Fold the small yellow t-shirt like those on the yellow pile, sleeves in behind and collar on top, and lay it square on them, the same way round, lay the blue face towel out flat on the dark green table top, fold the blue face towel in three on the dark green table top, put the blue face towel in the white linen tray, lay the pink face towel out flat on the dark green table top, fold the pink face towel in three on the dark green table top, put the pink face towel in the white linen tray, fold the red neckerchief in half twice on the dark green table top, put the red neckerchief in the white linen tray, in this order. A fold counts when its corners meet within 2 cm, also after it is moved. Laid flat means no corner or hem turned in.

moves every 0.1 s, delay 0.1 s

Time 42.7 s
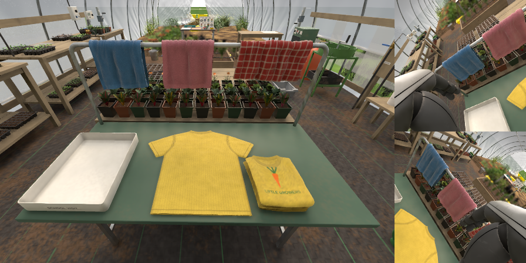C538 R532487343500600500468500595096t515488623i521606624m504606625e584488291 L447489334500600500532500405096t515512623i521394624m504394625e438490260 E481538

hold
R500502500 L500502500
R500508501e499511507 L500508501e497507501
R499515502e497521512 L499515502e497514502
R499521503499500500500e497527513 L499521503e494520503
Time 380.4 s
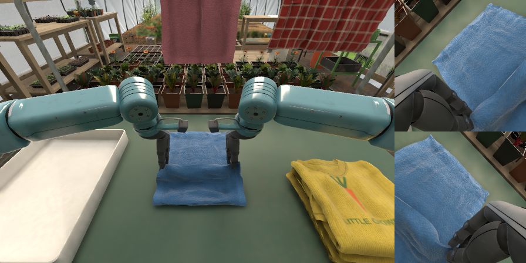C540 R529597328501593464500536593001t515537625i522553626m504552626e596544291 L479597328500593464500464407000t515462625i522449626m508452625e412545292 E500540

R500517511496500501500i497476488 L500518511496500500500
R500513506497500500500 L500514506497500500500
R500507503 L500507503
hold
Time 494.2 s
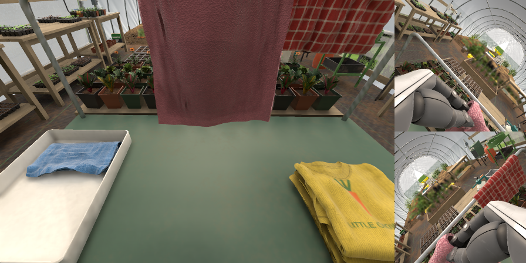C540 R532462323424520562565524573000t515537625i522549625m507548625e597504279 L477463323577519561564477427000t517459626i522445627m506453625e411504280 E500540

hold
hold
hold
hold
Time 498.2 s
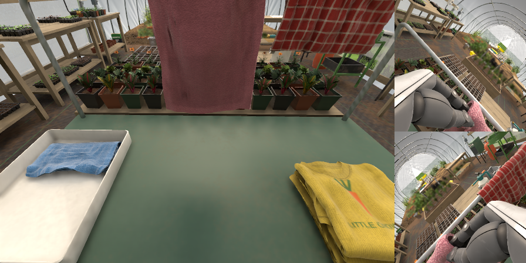C540 R532474350424522561565525572000t515537625i522549625m507548625e595513285 L476475350577522560564474428000t517459626i522445627m506453625e413514286 E500540

R500518527499500500500 L500518527499500500500
R500520527499500500500 L499520527498500499500
R500521527498500500500 L500520526498500500500
R500521525498500500500 L500520525498500500500
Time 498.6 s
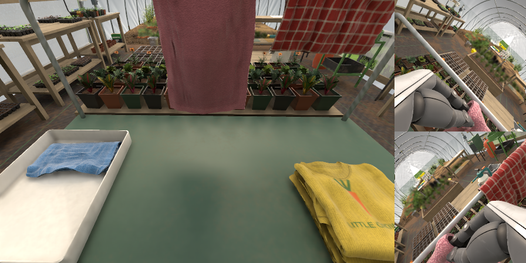C540 R532483361423523560564527572000t515537625i522549625m507548625e594518288 L476483362577523559564472428000t517459626i522445627m506453625e414519289 E500540

R500521524 L499521524
R500523524498500500500 L499523524499499500500
R499524523 L500524523498499500500
R499525520498500501500 L500525520497500500500
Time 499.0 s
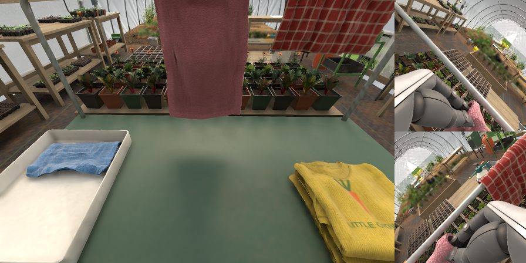C540 R532492372423525559564529571000t515537625i522549625m507548625e592523290 L476492372577525559564471429000t517459626i522445627m506453625e416524291 E500540

R500527517497500500500 L500526517
R501529513497500500500 L500530513498500500500e497514502
R500531508497500500500e505514501 L499532508497500500500e494514500
R500533505497501500500e506515500 L499532504496500499500
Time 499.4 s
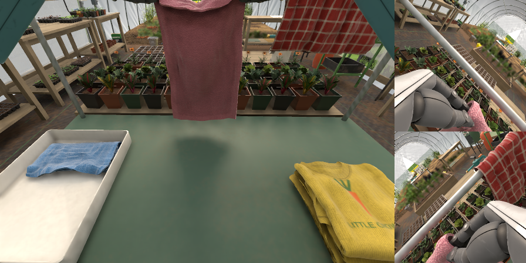C540 R532504379423527558564532570000t515538625i522549625m507548625e591529292 L476504379577527558564469430000t517459626i522445627m506453625e416530293 E500540

R500531501496500500500e507514499 L500531501495500500500
R500524490494500500500 L500525490494500500500
R501517478492500500500 L500517478492500500500
R500513471492500500500 L500512471492500500500
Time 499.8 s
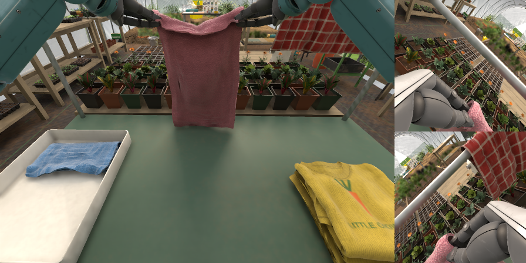C540 R532516376423531556564537567000t515538625i522549625m507548625e594535291 L476517376577531556564463433000t517459626i522445627m506453625e413536292 E500540

R500514470492500500500 L500513470492500500500
R500516472493500500500 L500517472493500500500
R500517473493500500500 L500518473493500500500e488505494
R500519473493499500500 L500518473493500500500e487504493
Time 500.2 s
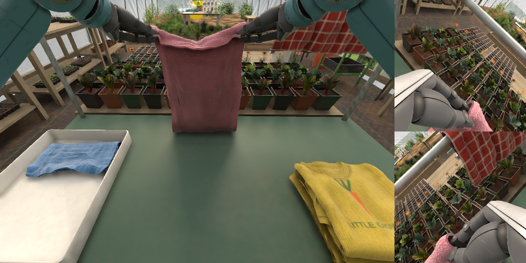C540 R532523364424537553564544563000t515538625i522549625m507548625e599537289 L475523364577537552564456437000t517459626i522445627m506453625e408538290 E500540

R500519474494499500500 L500519474494500501500
R500520475494500499500 L500520475494501501500
R500520475494500499500e511504493 L500520475494501500500
R500520475494500500500 L499520475494500500500i496528487
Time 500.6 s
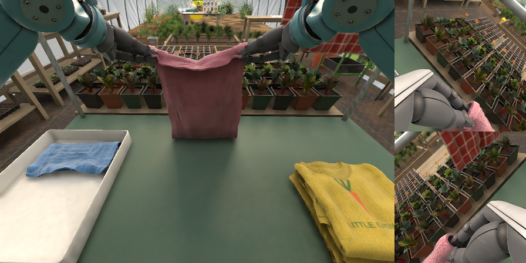C540 R532531353424542549565549559000t515538625i522549625m507548625e604541287 L475532353577542549564451441000t517459626i522446627m506453625e403541288 E500540

R500521475494500500500 L500520475494500500500
R500522475495499500500 L500522475495500500500
R500522476495499500500 L500522476495500500500
R500520478495500500500 L500521478495501500500
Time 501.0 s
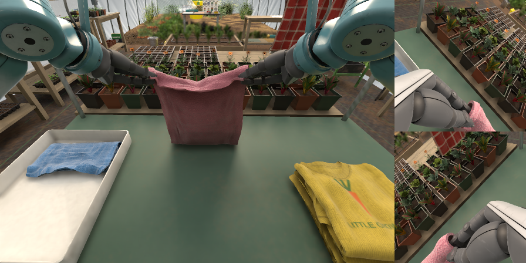C540 R532541342423545546564553555000t515538625i522549625m507548625e609544284 L475541342576545546564446445000t517459626i523446627m506453625e399545285 E500540

R500519480495500500500 L500519480495501500500
R500515484 L500515484
R500510489498500500500 L500510489498500500500
R500505495 L500505495
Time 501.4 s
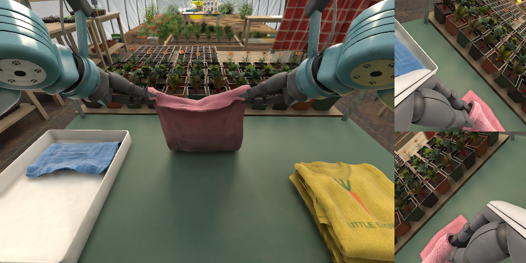C540 R532548334423547544564556552000t515538625i522549625m507548625e611548282 L475548334577547543564443448000t517459626i523446627m506453625e396549282 E500540

R500502499 L500502499499500500500
hold
hold
hold
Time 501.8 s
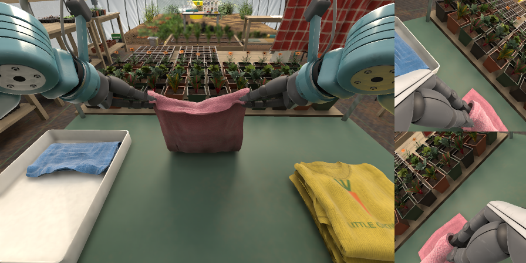C540 R532549333423548543564557551000t515538625i522549625m507548625e612548281 L475549333577548543564443449000t517459626i523446627m506453625e396550282 E500540

hold
hold
hold
hold
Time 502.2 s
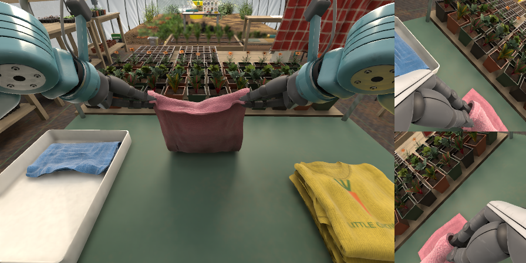C540 R532549333423548543564557551000t515538625i522549625m507548625e612548281 L475549333577548543564443449000t517459626i523446627m506453625e396550282 E500540

hold
hold
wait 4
R500500501 L500500501
R500500502 L500500502 B498500500
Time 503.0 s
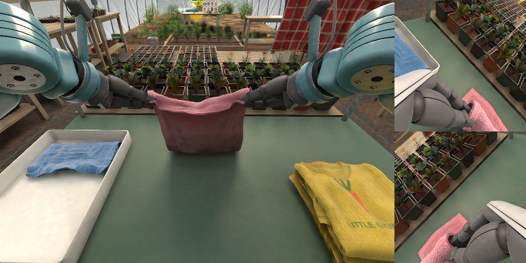C540 R532549333423548543564557551000t515538625i522549625m507548625e612548281 L475549333577548543564443449000t517459626i523446627m506453625e396550282 E500540

R500500504 L500500504 B496500500
R500500505 L500499505 B494500500
R500500507 L500500507 B493500500
R500500509 L500500509 B491500500
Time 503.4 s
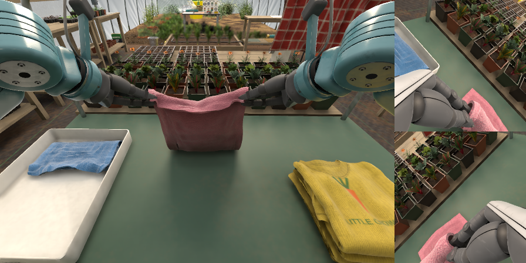C540 R532549335423548543564557551000t515538625i522549625m507548625e611548282 L475549335577548543564443449000t517459626i523446627m506453625e397550283 E500540

R500500511 L500500510e501497501 B490500500
R500500511 L500500511 B489500500
R500500513 L499500513 B488500500
R499500514 L499500514 B486500500
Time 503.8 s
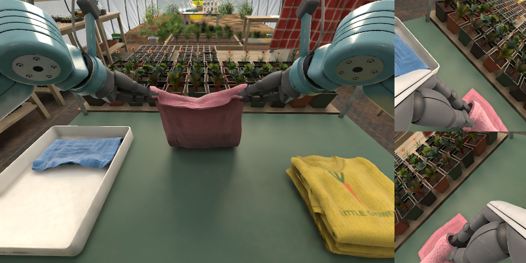C540 R532549340423548543564557551000t515538625i522549625m507548625e610549283 L475549340577548542564443449000t517459626i523446627m506453625e397549284 E500540

R500500514e497497503 L500499514 B485500499
R500499515500500500500 L500499515 B485500499
R500499516 L500500516 B485500500
R499500517 L499500517 B485500500
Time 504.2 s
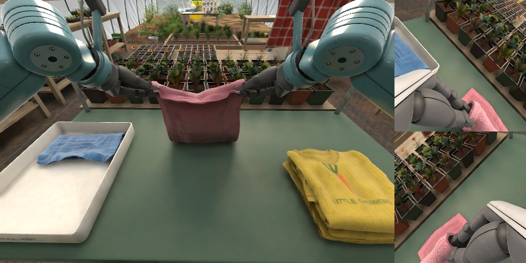C540 R532549346423548543564557551000t515538625i522549625m507548625e608548285 L475549346577548543564443449000t517459626i523446627m506453625e399549285 E500540

R500500516 L499500516 B484500500
R500500516 L500500516 B484500500
R500500516 L500500516 B484499500
R500500516 L500500516 B484499500
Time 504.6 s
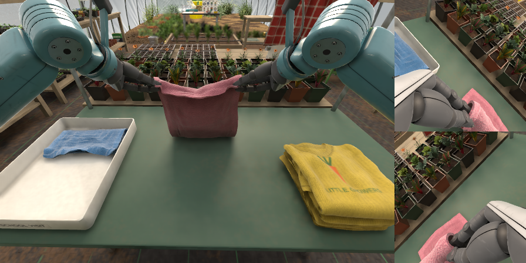C540 R532549353423548543564557552000t515538625i522549625m507548625e606548287 L475549353577548542564443449000t517459626i523446627m506453625e402549287 E500540

R500500516 L500500516 B485500500
R500500515 L499500514 B486500500
R500500514 L499501514 B487500500
R500500513 L500500513 B488500500
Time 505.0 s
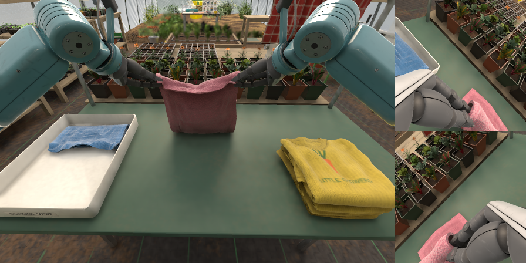C540 R532549360423548543564557551000t515538625i522549625m507548625e603547288 L475549360577548542564443449000t517459626i523446627m506453625e405549289 E500540

R500500511 L500499511e504495503 B489500499
R499500510 L500500510 B490500499
R500500509 L500500509 B491500500
R500500508 L500500508 B492500500
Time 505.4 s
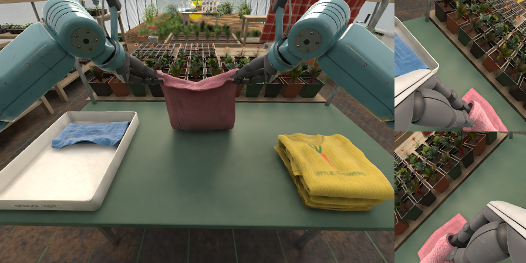C540 R531549365423548543564557551000t515538625i522549625m507548625e600547290 L475549364577548542564443448000t517459626i523446627m506453625e406547290 E500540

R500499506 L499500506 B494500500
R500499504 L500500504 B496500500
R500500503 L500500503
hold
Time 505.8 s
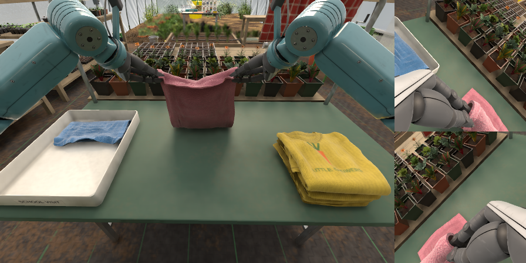C540 R531549367423548543564557551000t515538625i522549625m507548625e599547290 L475549367577548543564443449000t517459626i523446627m506453625e408547290 E500540

hold
hold
hold
hold
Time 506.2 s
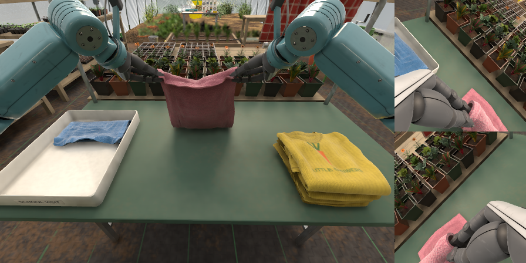C540 R532549367423548543564557551000t515538625i522549625m507548625e599547290 L475549367577548543564443449000t517459626i523446627m506453625e408547290 E500540

hold
hold
hold
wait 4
R500505495498500500500 L500505495498500500500
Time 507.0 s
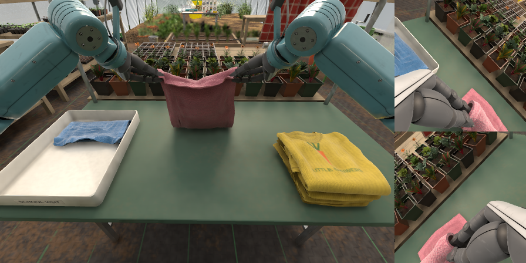C540 R532549367423548543564557551000t515538625i522549625m507548625e599547290 L475549367577548543564443449000t517459626i523446627m506453625e408547290 E500540

R500510488496500500500 L500510490496500500500
R500516482494500500500 L500516484494500500500
R500519479492500500500 L500520480492500500500
R499521477491500500500 L500521479492500500500
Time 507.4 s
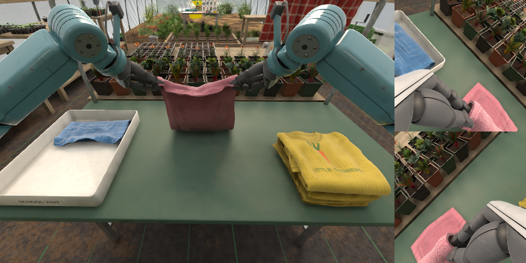C540 R532554361423550540564560547000t515538625i522549625m507548625e600549289 L475554362577550539564440452000t517459626i523446627m506454625e406549289 E500540

R499522477491500500500 L500521479491500500500
R500523477491500500500 L500522479491500500500
R500522477491499500500 L500522479491500500500
R500522477491499500500 L500522479491500500500
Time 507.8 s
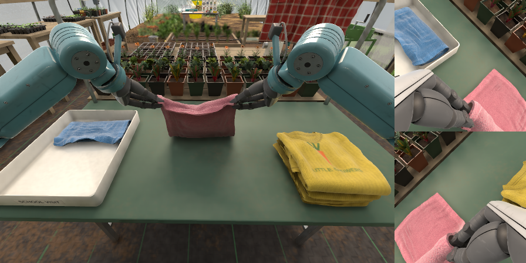C540 R531564351423555533564566539000t515538625i522549625m507548625e603553287 L475564352577555533564434461000t517459626i523446627m506454625e404553287 E500540

R500522478490500500500 L500523479490500500500
R500523478490500500500e506505495 L500523480491500500500e494506495
R500524478491499499500 L500523480491500500500
R501523479492500499500 L500523480492500500500
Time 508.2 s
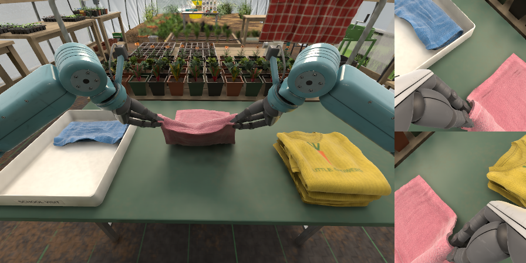C540 R531574341423559525564571530000t515538625i522549625m507548625e606556284 L475573343577559526564429470000t517459626i523447627m506454625e401556285 E500540

R500524479492500500500 L500524480492500500500
R500524479492500500500 L501524480492500500500
R501524480492500500500 L501524481492500501500
R501524480492500500500 L500525481491500501500
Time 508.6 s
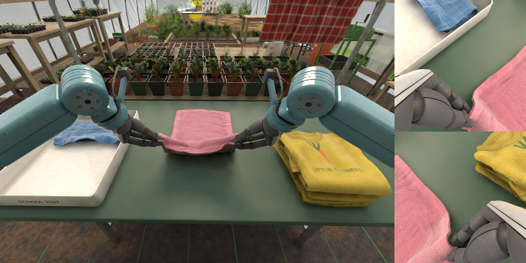C540 R531584332423562518564573522000t515538625i522549625m507548625e608560281 L475584334577561519564426478000t517459626i523447627m506454625e399561282 E500540

R500525479491499500500 L500525481491501500500
R501525479491499500500 L501524480491501500500
R501524479492500500500 L501524480492500500500
R501523479492500500500 L501524479492500500500
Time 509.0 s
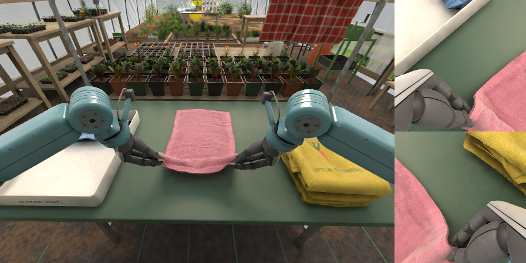C540 R532595323423563510564576513000t515538625i522549625m507548625e610565278 L475594325576564511565425488000t517459626i523447627m506454625e398565279 E500540

R500523479492500500500 L501523479492500500500
R500520478493500500500 L500519478493500500500
R501516478495500500500 L500515478495500500500
R500510481497500500500 L500510482497500500500e494502493
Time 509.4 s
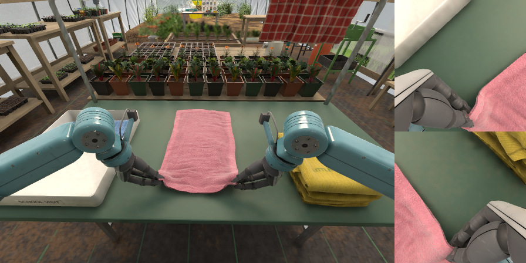C540 R532604313423564504564577505000t515538625i522549625m507548625e612569274 L475603316577564504564424496000t516459626i523447627m506454625e396570276 E500540

R500506486498500500500 L500506487498500500500
L500502493
R500501498 L500501497499500500500
hold
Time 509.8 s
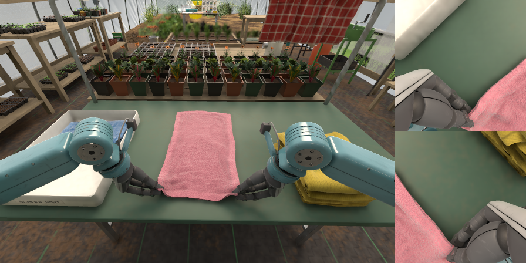C540 R532606308423564502564577503000t515538625i522549625m507548625e614571272 L475606311577564503564423497000t516459626i523447627m506454625e395571274 E500540

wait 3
Rm498491494 Li495526487
Rt503524489i497486493m498497496 Lt502472488i497517493m498503497
Rt501506497i499503499m497509500 Lt499495497i498500499m499491500
Rt499492500i499514501m498515501 Lt498510498i498492499m499481502
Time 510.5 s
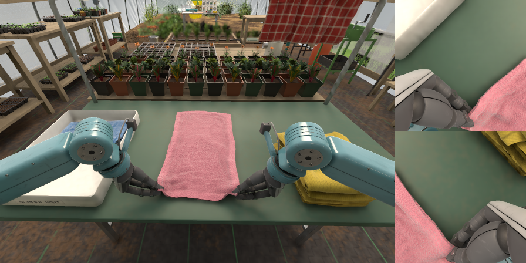C540 R532606308423564502564577503000t516538625i523549625m507548625e614571272 L475606311577564502564423498000t517459626i524446627m506453624e395571274 E500540

Rt499489500i496515500m499515501 Lt497515498i495488498m500483501
Rt500487501i498515499m499513501 Lt499516498i497487498m499485501
Rt500494500i499506499m499505500 Lt499508500i498493500m499495500
Rt500499500i500501500 Lt500501500i500498500m500499500
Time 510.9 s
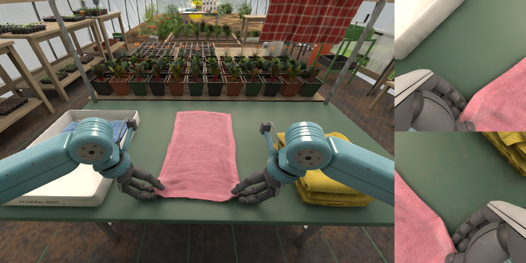C540 R532606308423564502564577503020t515529624i521564625m504564625e614571272 L475606311577564502564423498020t515471624i521436625m504435625e395571274 E500540

Rm500499500 Li500502501
R501500500
L499500500i500501500m500501500
R503500500 L496500500
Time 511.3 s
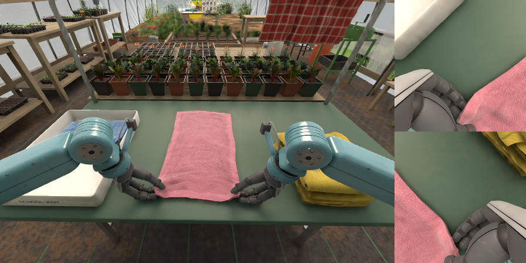C540 R532606308423564502564577503022t515528624i521566625m504566625e614571272 L475606311577564502564423498023t515472624i521435626m504434625e395571274 E500540

R506500500 L493500500
R510499500 L491500500
R512498500 L489499500
R513497500 L487497500
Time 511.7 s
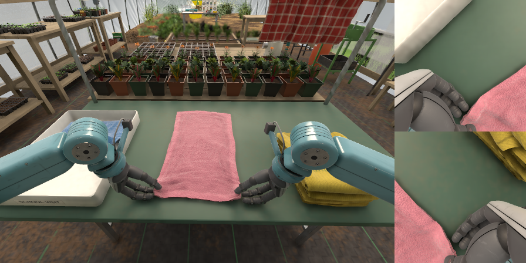C540 R535606308423564502564577503022t515528624i521565625m504566625e616570271 L472606311577564502564423498022t515472624i521435625m504435625e393570272 E500540

R513495500500499499500e509491495 L487495500
R509492500501496498500 L491492501502504502500
R504490501503493496500 L496490501504508503500
R501489501504492496500 L499489501504509504500
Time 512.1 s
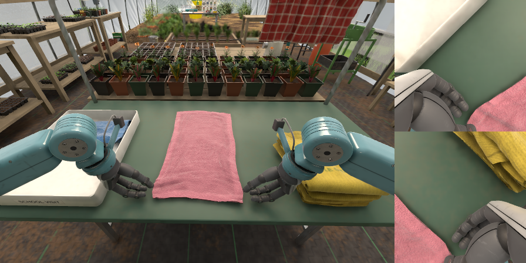C540 R540603308425566500565575506022t515528624i521565625m504566625e619567268 L468603311576565501565425494022t515472624i521435625m504435625e389568270 E500540

R500489501504492496500 L499489501504509505500
R500489501504492496500 L500489500504509504500
R500490500503492495500 L500490500504509504500
R499491500503491495500 L500491500504509504500
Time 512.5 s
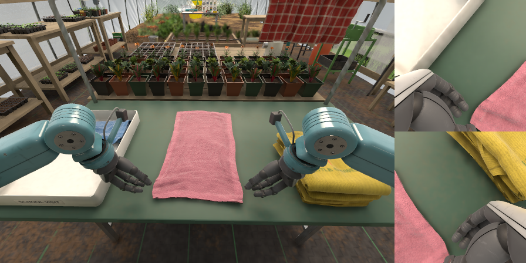C540 R540599308429570495569570519022t515528624i521565625m504566625e618565271 L467599311571570495568429480022t515472624i521435625m504435625e390565272 E500540

R499492501504491496500 L501492501504509504500
R500493501504492496500 L501493501504509504500
R500494500504492496500 L501494501504509504500
R499495500504492496500 L500495500504509504500
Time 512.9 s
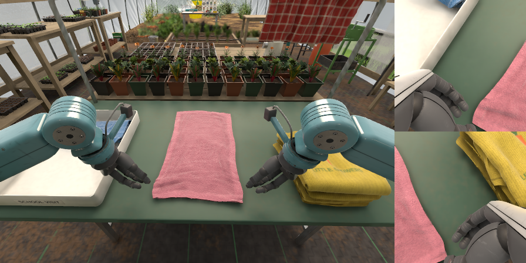C540 R540596308435575491570564531022t515528624i521565625m504566625e616562274 L467595311566575490569435467022t515472624i521435625m504435625e392563275 E500540

R499496500504491496500 L500496500504509505500
R498497500504490495500 L502497500505510505500
R498498501505489494500 L503498500506512505500
R497498500505488494500 L504498500506513506500
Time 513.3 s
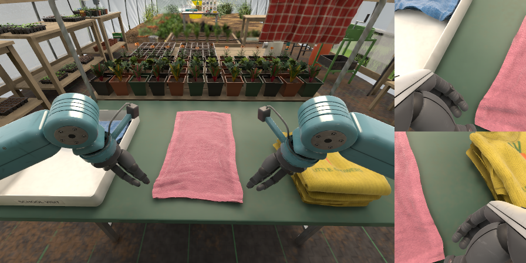C540 R540594308442580487569557545022t515528624i521565625m504566625e615561276 L467594311558580486567443452022t515472624i521435625m504435625e393562276 E500540

R495497499505488494500e496489507 L505498500506513506500
R494498498506488494500e496484508 L506498499506513506500
R494498498506488494500e495488507 L506498499506513506500
R494498499505488494500 L507498499505513506500
